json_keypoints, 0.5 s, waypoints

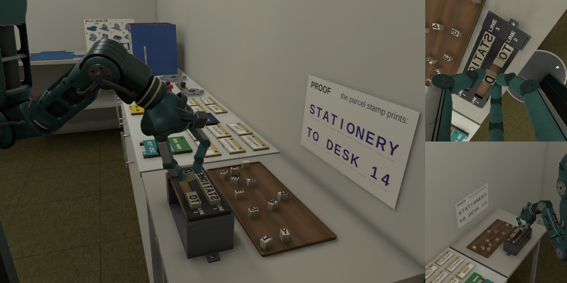R 343 -105 869, 20 -4 -98, -98 0 -20, 14, tips 0 -28 152, 7 4 153, -8 5 152. Base. Camera 236 -663 1173, 27 88 -39, 96 -29 0
{"arm": {"points": [318.5, -99.5, 986.1, 359.4, -104.7, 872.1, 326.2, -104.8, 865.3], "thumb": [0.0, -28.2, 152.4], "index": [7.4, 4.3, 152.9], "middle": [-7.8, 4.5, 152.1]}, "base": [0.0, 0.0, 0.000]}

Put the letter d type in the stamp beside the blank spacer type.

{"arm": {"points": [318.5, -99.5, 964.2, 352.6, -104.8, 848.9, 333.0, -104.8, 844.8], "thumb": [0.0, -21.9, 150.2], "index": [2.0, 1.6, 150.1], "middle": [-4.6, 2.7, 150.5]}}
